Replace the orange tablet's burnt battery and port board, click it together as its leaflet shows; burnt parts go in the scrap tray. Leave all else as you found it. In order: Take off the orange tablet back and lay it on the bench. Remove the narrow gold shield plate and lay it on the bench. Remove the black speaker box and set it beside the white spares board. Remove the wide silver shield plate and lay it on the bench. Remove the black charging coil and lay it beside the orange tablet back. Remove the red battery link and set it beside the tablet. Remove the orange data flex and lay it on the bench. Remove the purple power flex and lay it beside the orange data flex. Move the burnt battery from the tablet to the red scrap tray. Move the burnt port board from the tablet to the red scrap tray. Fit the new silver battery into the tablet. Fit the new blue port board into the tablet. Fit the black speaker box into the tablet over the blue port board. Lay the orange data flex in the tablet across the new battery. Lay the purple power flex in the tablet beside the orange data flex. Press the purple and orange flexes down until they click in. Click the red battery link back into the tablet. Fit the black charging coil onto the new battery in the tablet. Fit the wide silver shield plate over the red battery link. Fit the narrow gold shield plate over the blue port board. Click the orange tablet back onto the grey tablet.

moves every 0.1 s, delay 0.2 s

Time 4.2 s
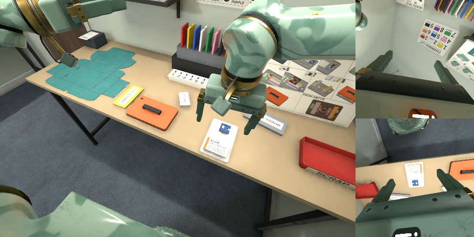C551 R529585309500600499407500536110e590517275 L472527343593491535466508594110e368533276 E520551

L523514444510531508500e506515519
L517524447509530512500e507514519
L512531452508529516500e508514520
L506538458508526521500e510512522
L500542465508522524500e510508521
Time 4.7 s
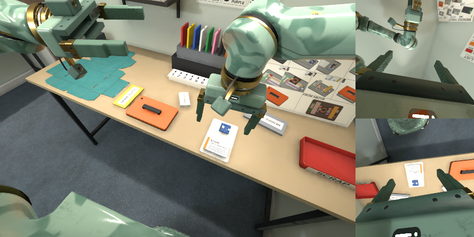C551 R529585309500600499407500536110e590517274 L482536315598506479521491597110e371542285 E520551

L495544473508519526500e511504521
L491544482508515528500e513502521
L487543492508511530500e512501520
L484540499508507530500e513499519
L483534505509504529500e514497519
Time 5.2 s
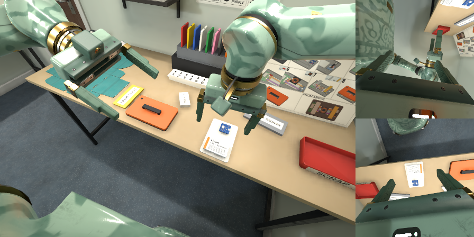C551 R529585309500600499407500536110e590517274 L479559303572553455554497584110e377544295 E520551

L482529510510501528500e513494517
L482524515511498526500
L482519518511496524500
L483514518511494523500
L484509518511492521500
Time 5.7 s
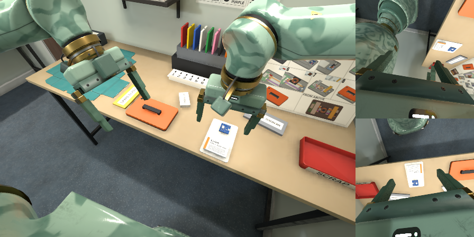C551 R529586309500600499407500536110e590517275 L469575310537587468552509585110e383542303 E520551

L486505518510492518500
L488502517510492515500
L489500516509492513500
L491499513508493511500
L493498511507494508500
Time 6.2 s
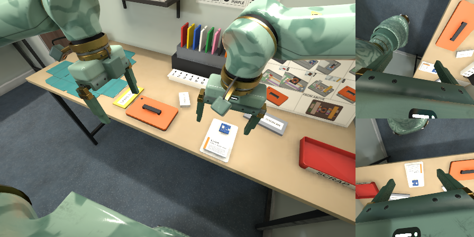C551 R529586309500600499407500536110e590517275 L462577319513598487538507592110e387539307 E520551

L494497509506495506500
L495497507505495505500
L497498504503497504500
L499499502502499502500
hold
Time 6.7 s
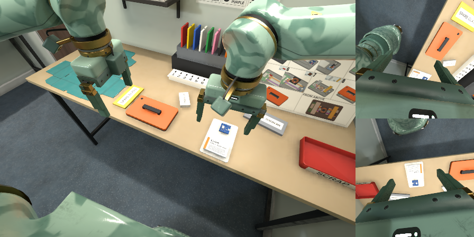C551 R529586309500600499407500536110e590517275 L459576324501600499527501596110e390536310 E520551

hold
hold
hold
L500499499
L500499498
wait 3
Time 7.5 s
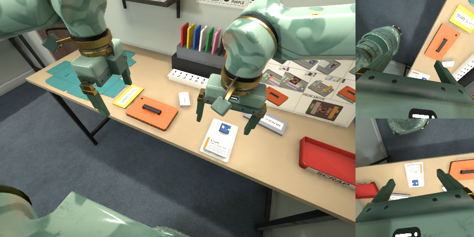C551 R529586309500600499407500536110e590517275 L459576324500600500527500596110e390536310 E520551

B502504501
B506512503
R498500501 B510522505
B515531508
B519539510
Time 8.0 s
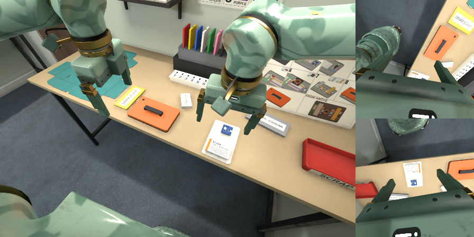C551 R529586310499600499407500535110e589518275 L458576324500600500527500596110e389536310 E520551

B521545511
B523549511
B523550512
B522548512
B521543510
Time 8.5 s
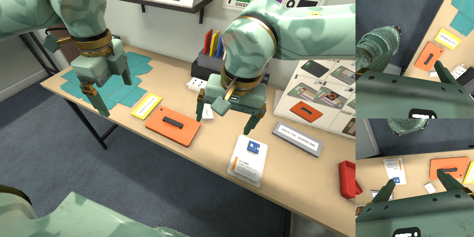C551 R529586309500600499407500536110e592518272 L459576324500600500527500596110e393536308 E520551

B518537508
B513529507
B509519505
hold
hold
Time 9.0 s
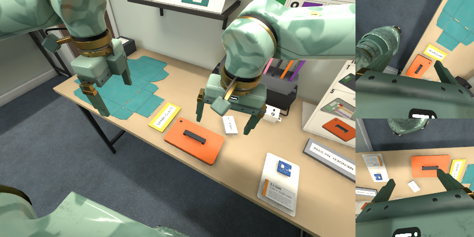C551 R529586309500600499407500536110e591517273 L459576324500600500527500596110e392536309 E520551

hold
hold
hold
hold
hold
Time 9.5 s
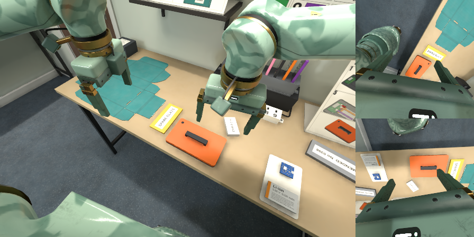C551 R529586309500600499407500536110e590517274 L459576324500600500527500596110e390536310 E520551

E498500
E481500
E453501
E425502
E413502
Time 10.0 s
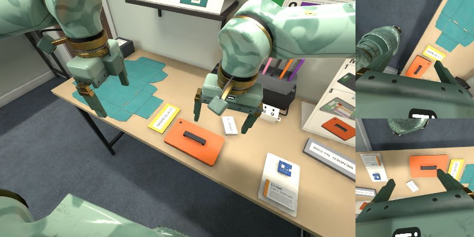C551 R523586311500600499404500529110e586517281 L452576321500600500520500598110e385536302 E516551

E424502
E452501
hold
hold
hold
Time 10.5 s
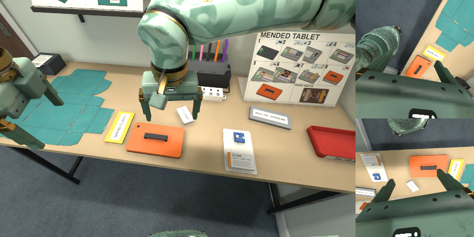C552 R495585315500600499400500495110e565517308 L425576300500600500486500599110e368536259 E496552

hold
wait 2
R497504501500513500500
R494509502500526500500
R492512503500533500500
R491514504500537501500
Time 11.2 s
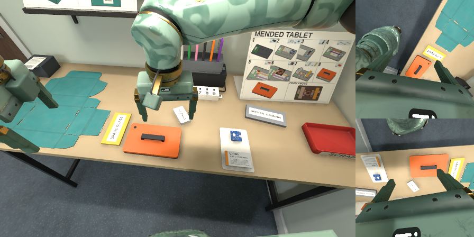C551 R493587315500600499400500507110e562519309 L424576300500600500485500599110e367536258 E496552

R491514504501539501500
R491514503501539500500
R491514503500539500500
R491514503500539501500
R491513504500539501500
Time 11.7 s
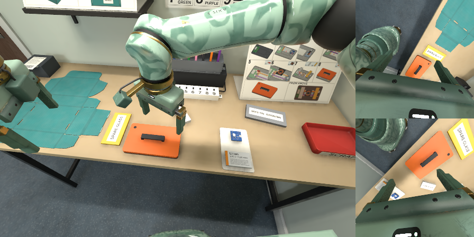C552 R488595317500600499428500570110e557526311 L424576300500600500485500599110e368535258 E496552

R491513504500538500500
R491514504501538500500
R491514503501539500500
R491514503500539501500
R491514504500539501500
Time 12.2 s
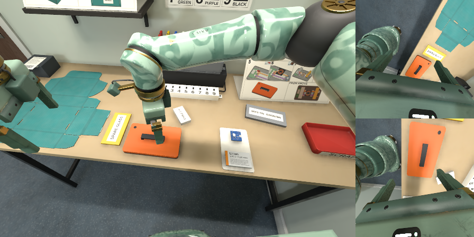C552 R483602320500600500494500600110e553534312 L424576300500600500485500599110e368535258 E496552

R491514504500539500500
R491513503500539500500
R491513503501539500500
R491514504501538500500e492519498
R492514504500538501500
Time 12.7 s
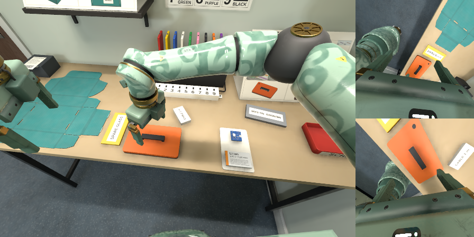C552 R479609322500600499557501582110e549540312 L424576300500600500485500599110e368535258 E496552

R492514503500539501500
R491514504500539500500
R491513503500537500500
R493511502500531500500
R495508502501523500500
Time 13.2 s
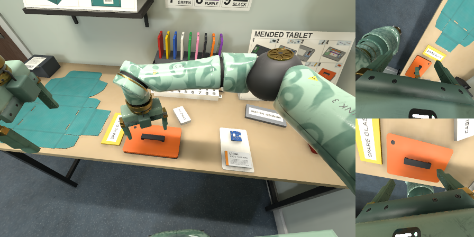C552 R474618325500600500599500517110e542552310 L424576300500600500485500599110e368536258 E496552

R497504501500512500500
hold
hold
hold
R501500499501500500500
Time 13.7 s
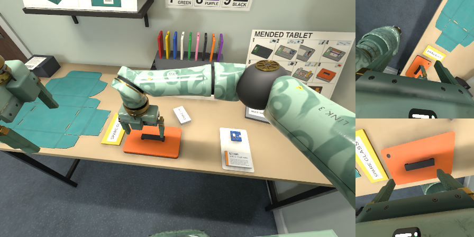C552 R472621326500600499599500488110e540554309 L424576300500600500485500599110e368536258 E496552

hold
hold
R500499500
R501500500
R505507503
R510516506500501500500
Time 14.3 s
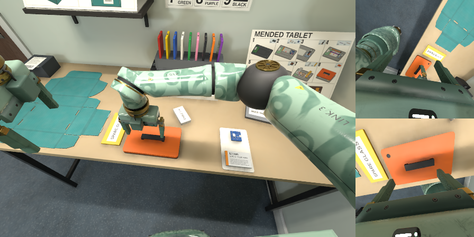C552 R472621326500600500599500488110e541554310 L424576300500600500485500599110e368536258 E496552

R512523508
R510526507500501500500
R507522504
R503514501
R500507500
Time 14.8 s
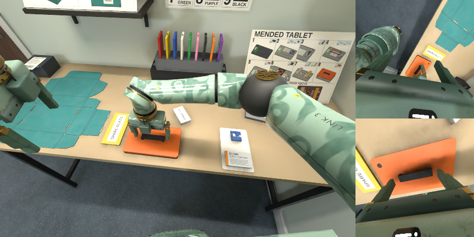C552 R477633329500600500599500487110e543561309 L424576300500600500485500599110e368536258 E496552

hold
hold
R501499499500500501460
R501499500500500501460
R500499500500500500460
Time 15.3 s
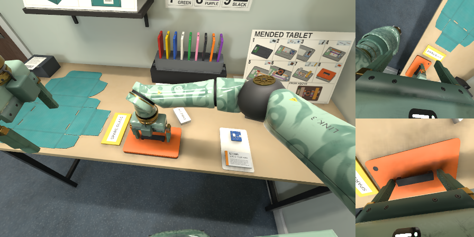C552 R477635329500600500599500487110e543562309 L424576300500600500485500599110e368536258 E496552

R500500500500500500490
R500500499500500500490
R500500499500500500490
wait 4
R501487500 L508509503
R503475500 L517519508500500499500
R515467500500496500500 L525528512
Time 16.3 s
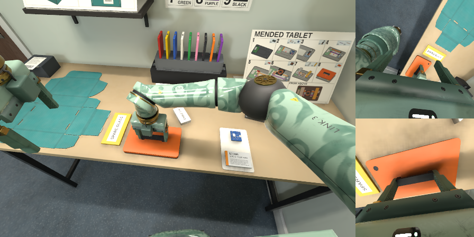C552 R477634329500600500599500487089e544561309 L424577300500600500485500599110e368536260 E496552

R529467498500492500500 L531534515501500498500
R542477498500489500500 L534538516
R549492498500487500500 L534539516501501498500
R548507498500487499500 L534539516501501497500
R542518498500488499500 L534539517
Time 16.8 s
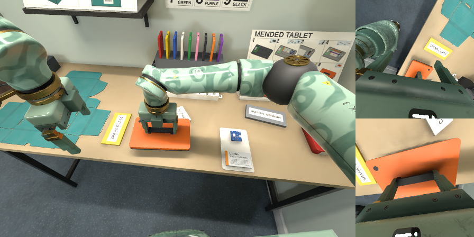C552 R488621328499600500600501497089e557553312 L437592307502600500485500599110e375543271 E496552

R527524498499493500500 L534539517501500498500
R512526499 L534539516501500498500
R503519499 L532538516501500498500
R500511499 L530535515501500498500
R500504499 L524527511501501498500
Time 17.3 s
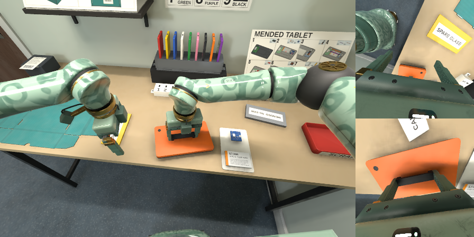C552 R506633327499600499599501514089e572558310 L457615317506600500486501599110e391559286 E496552

L516518507
L507509504
L502502501
hold
hold
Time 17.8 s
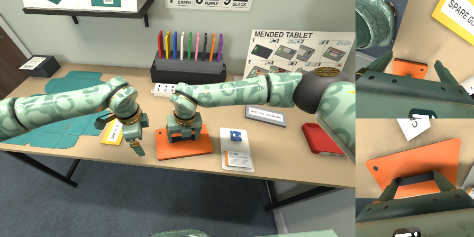C552 R506635327499600499599501514089e572558310 L466626321507600501487500599110e398565289 E496552

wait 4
L499500500
hold
hold
hold
R500501500
R500502500
hold
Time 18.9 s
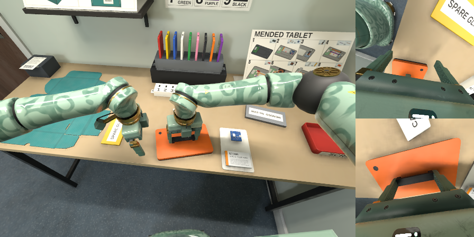C551 R506635327499600499599501514089e572558310 L466626322508600501486500599110e398565289 E496552

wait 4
R500500500 L509505500500500500460
R500498500 L518513500500500500460
L519521500500500500460
L514525500501500499463
R500498499 L507523499
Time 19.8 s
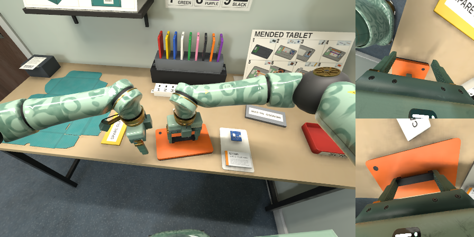C552 R506635327499600499599501514089e572558310 L470629322508600501486500599076e401567291 E496552

L503518500e505507500
L502509500500500500500
L501502499
hold
hold
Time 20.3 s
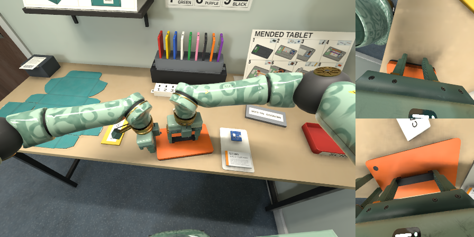C552 R506634327499600499599501513089e572558310 L474639322508600501486500599039e406572291 E496552

L504501500
L507501500
L509501500
L509501500
L508501501
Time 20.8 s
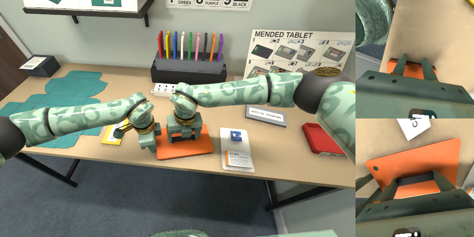C551 R506634327500600499599500513089e573558310 L475639322508600501486501599039e408572292 E496552

hold
hold
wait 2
L500500500
L496499499
R497497499 L492498498
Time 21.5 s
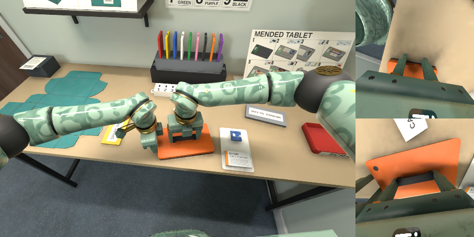C551 R507634327500600500599500513089e572558310 L476639322507600501486500599039e408572292 E496552

R499493499 L490495498501500498500
R500487499 L493489499502500492500
R500483499 L497485500502500485500
R500481500 L498484500502500482500
R502480499499499500500 L499485500502500484500
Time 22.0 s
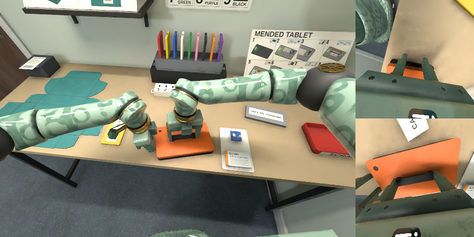C552 R506630327499600500599501513089e573556310 L473636322516599503486499599039e402572289 E496552

R513487498500495500500 L500490499501500490500
R526495497500490500500
R540500495500486500500
R549500494500482500500 L500500500
R553500493500480499500
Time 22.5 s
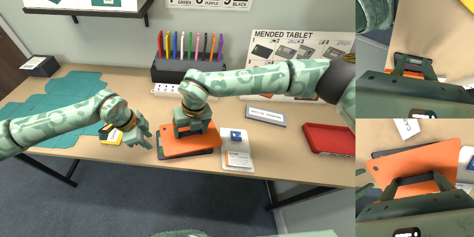C552 R516624326499600500596501527089e583550308 L473631321534594504486500599039e393574281 E496552

R554500493500480499500
R555500493500480499500
R555500493499480499500
R555500493499480499500
R555500493500480499500
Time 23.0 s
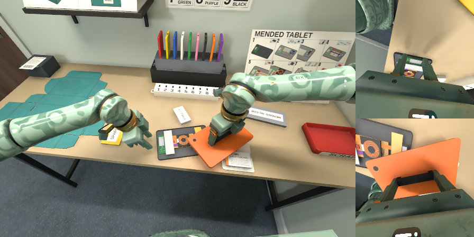C552 R545624321499600500580501561089e608545296 L473631322534594504486500599039e393574281 E496552

R555500493500480499500
R554500493500480499500
R555500493500480499500
R555500493500480499500
R555500493500480499500
